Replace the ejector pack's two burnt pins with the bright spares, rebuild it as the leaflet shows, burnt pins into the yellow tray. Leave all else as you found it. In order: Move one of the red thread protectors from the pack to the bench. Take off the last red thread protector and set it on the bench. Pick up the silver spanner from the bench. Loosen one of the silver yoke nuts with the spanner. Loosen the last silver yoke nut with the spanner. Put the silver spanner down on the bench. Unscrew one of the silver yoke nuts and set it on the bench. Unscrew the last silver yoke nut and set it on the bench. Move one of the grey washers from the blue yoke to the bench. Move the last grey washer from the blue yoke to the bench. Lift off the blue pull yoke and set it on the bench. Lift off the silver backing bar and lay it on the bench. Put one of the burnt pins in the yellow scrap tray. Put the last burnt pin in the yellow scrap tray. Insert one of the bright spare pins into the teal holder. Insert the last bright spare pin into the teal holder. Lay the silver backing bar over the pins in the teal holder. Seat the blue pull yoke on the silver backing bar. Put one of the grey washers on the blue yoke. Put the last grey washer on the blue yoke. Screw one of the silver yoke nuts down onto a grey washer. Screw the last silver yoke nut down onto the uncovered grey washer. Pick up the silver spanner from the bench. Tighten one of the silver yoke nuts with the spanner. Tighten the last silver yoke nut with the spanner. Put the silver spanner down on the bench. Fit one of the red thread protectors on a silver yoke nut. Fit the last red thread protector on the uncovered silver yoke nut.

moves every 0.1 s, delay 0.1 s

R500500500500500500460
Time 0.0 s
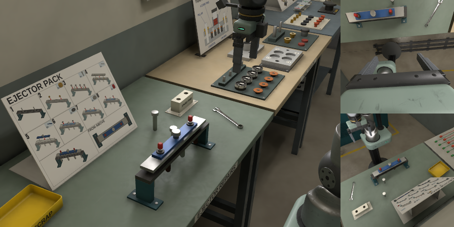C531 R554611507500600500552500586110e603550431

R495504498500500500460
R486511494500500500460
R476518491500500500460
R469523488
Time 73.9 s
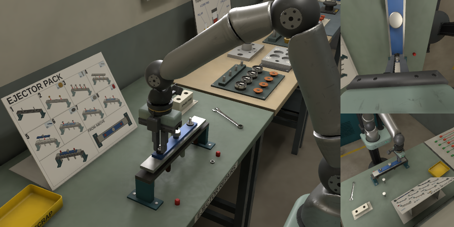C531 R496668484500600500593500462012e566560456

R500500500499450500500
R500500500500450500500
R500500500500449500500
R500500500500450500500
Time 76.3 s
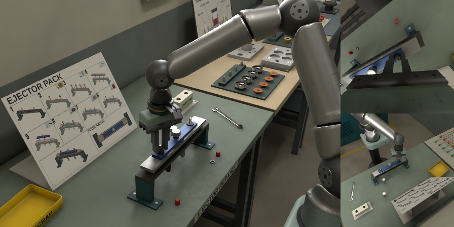C531 R496668484500600500417500445020e578571486

R500500500500542500500e496493488
R500500500500549500500
R500500500500551500500
R500499500500551500500
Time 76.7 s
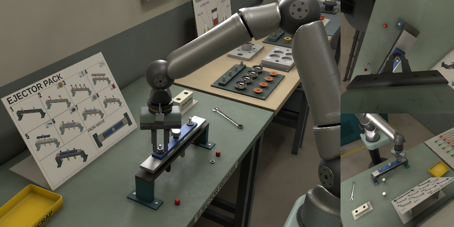C531 R496668484500600500400500501020e576567481

R500500501500552500500
R500500500500552500500
R500500499500551500500
R500500500500551500500
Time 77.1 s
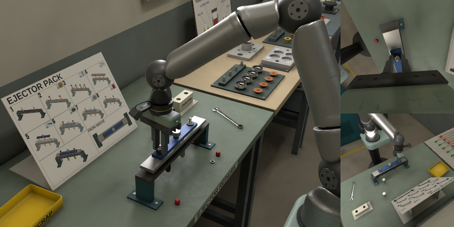C531 R496668484500600500431500572020e574564473

R500499500500552500500
R500499500500552500500
R500500500500551500500e496498491
R500501500500551500500
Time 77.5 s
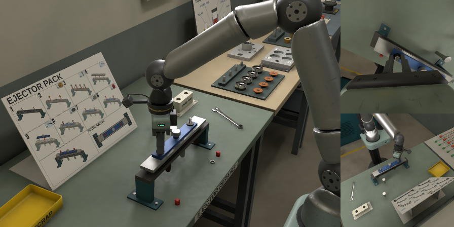C531 R496667484500600500503500600020e571562466

R500500500500551500500
R500499500500552500500
R500500501500552500500
R500500500500551500500
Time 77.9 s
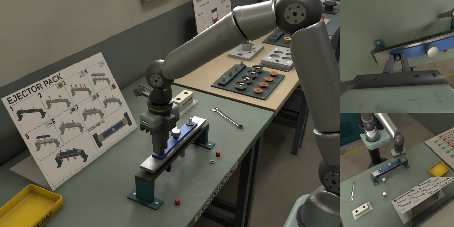C531 R496668484500600500573500568020e569561462

R500500499500551500500
R500500500500552500500
R500500500500551500500
R500500500500551500500e497499494
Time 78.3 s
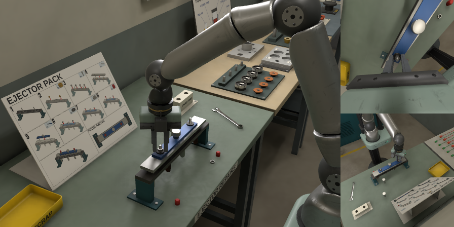C531 R496668484500600500600500496020e567560457

R500500500500552500500
R500500501500552500500
R500500499500551500500
R500500500500549500500
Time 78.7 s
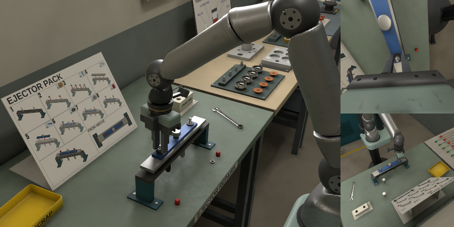C531 R496668484500600500567500426020e566560454

R500500500500541500500
R500500500500529500500
R500500500501515500500
R500500500501505500500
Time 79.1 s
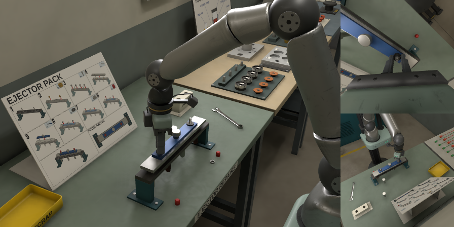C531 R496668484500600499512499401020e564560451

hold
R500500500500499500487
hold
hold
